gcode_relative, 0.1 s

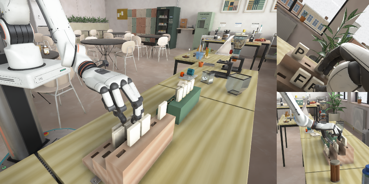R 711 -228 140, 42 -17 -89, 82 -34 46, 40, tips 21 36 176, 34 97 178, 9 97 178, -14 57 94, -30 55 84. Base. Camera 838 -606 418, -22 88 -43, 97 26 2

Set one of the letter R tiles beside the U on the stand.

G91 G1 X0.3 Y-0.2 Z-6.4 A0.0 B0.0 C0.0 S31.6
